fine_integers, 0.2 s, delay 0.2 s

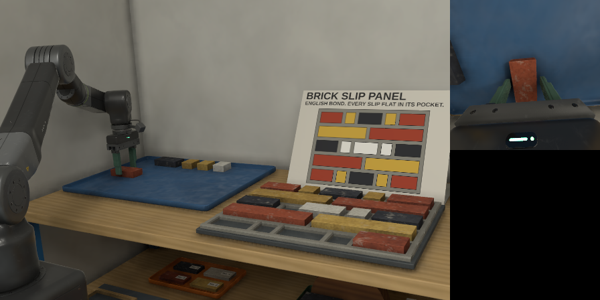R 721 237 29, 0 0 -100, -100 1 0, 62. Base. Camera -540 -918 440, 83 51 -22, 51 -86 -6
72103,23735,2875,22156,-22272,-53,6231,0,0,0

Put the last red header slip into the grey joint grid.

72122,23740,2826,22148,-22255,0,3962,0,-3,0
